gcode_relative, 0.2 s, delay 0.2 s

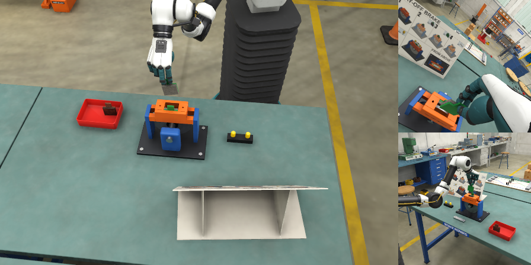R 591 -521 1154, 6 0 -100, 97 -25 6, 0, tips 15 38 124, 25 52 125, 6 54 125, -10 43 56, -22 42 51. Base. Camera 1425 -546 1946, -60 10 -79, 15 99 0

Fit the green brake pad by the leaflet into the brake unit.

G91 G1 X0.7 Y0.2 Z-9.8
M100 (index) -0.6 -1.1 -1.0
